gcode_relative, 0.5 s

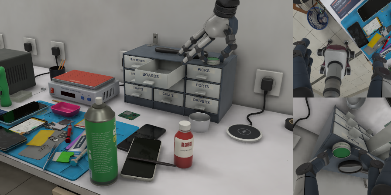R 464 -793 208, 34 -3 -94, 9 100 0, 34, tips 0 -28 145, 23 97 133, 0 24 146, -23 97 133. L 529 -48 284, 0 0 -100, 0 -100 0, 126, tips 0 76 145, 23 -74 147, 0 -74 147, -23 -74 147. Camera -356 -352 453, 89 -25 -38, -27 -96 0

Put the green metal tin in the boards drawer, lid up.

T1 G91 G1 X17.3 Y75.4 Z15.9 A-0.2 B-0.3 C2.8 S19.2
T1 M100 (index) 0.0 -10.1 6.3
T1 M100 (ring) 0.0 -10.1 6.3
